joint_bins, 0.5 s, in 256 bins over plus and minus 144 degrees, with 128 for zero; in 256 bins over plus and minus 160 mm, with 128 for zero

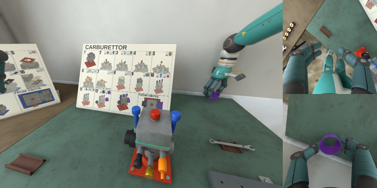R joints 92 56 -123 49 -47 58 77, 567 -448 45, 1 0 -100, -17 98 0, 39, tips 0 -28 145, 12 28 146, -12 27 147. L joints 69 73 -44 125 -86 100 -3, 368 238 220, 1 -1 -100, 35 -94 1, 44, tips 0 31 146, 12 -30 147, -12 -30 147. Torso joints 480. Base. Head -9 29. Camera 198 -14 282, 87 -13 -48, -15 -99 0

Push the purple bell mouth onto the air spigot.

139 143 127 157 114 126 144 49 128 128 128 128 128 128 128 128 128 128 128 128 128 128 128 128 88 128 128 128 128 128 128 128 128 128 129 128 128 128 128 128
